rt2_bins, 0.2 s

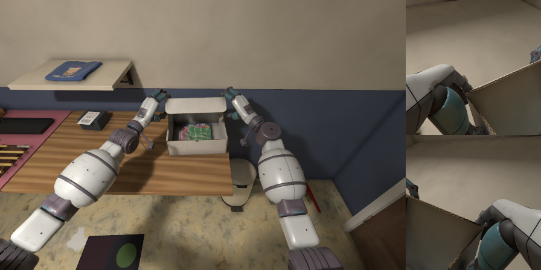R 891 -103 1024, 76 51 -40, 32 23 92, 60, tips 21 18 153, 30 98 154, 6 98 154. L 874 171 1028, 83 -40 -39, -34 19 -92, 61, tips 22 -17 153, 30 -98 154, 6 -99 154. Base. Head 0 43. Camera 164 0 1505, 73 0 -68, 0 -100 0

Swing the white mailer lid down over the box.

0 123 128 122 127 120 128 127 128 127 128 128 128 128 128 128 128 123 128 123 130 121 128 126 128 128 128 128 128 128 128 128 128 128 128 128 128 128
